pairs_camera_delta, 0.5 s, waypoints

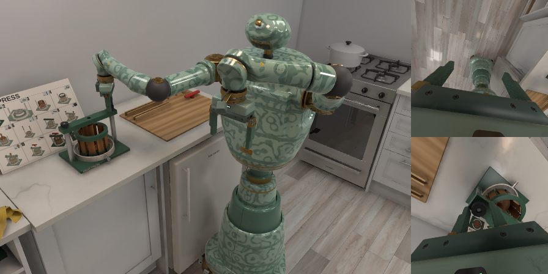R -423 -134 1537, -2 85 52, 10 52 -85, 43. L 72 0 992, -2 85 52, -79 -33 52, 110. Base. Camera 894, 2 -85 -52

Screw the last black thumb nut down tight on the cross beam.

R: position x=+1 y=+0 z=+0 rotation rx=+1.0 ry=-52.2 rz=-32.0 | L: position x=+0 y=+0 z=+0
